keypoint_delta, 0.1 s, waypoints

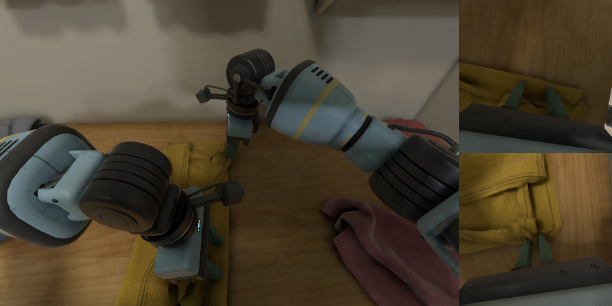R 3 381 389, -18 98 0, 0 0 100, 15. L -23 374 133, 38 93 0, 1 0 -100, 43. Base. Head 0 45. Camera 404, 0 71 71, 100 0 0

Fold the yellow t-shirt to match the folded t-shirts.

R500500500501500509501500491 L500500500500500500500500500 B500500500 E500496
